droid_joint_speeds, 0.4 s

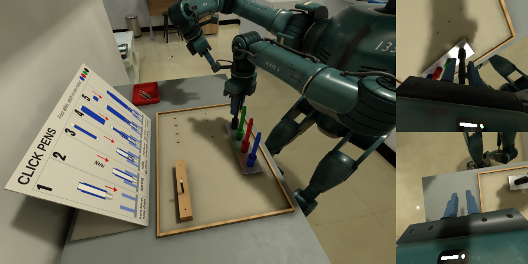R joints 127 68 -121 98 -54 115 -131, 334 -364 180, -51 14 -85, 29 96 -1, 20. L joints 95 -11 -87 77 94 -93 -165, 378 -148 108, 0 0 -100, -96 -28 0, 27. Torso joints 257. Base. Camera 737 210 503, -34 -61 -72, -85 52 -3

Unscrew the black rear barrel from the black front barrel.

[0.00, 0.00, 0.00, 0.00, 0.00, 0.00, 0.00, 0.82, 0.04, 0.00, -0.04, 0.00, 0.04, 0.03, 1.76, 0.92, -0.001, 0.000, 0.000, 0.000]
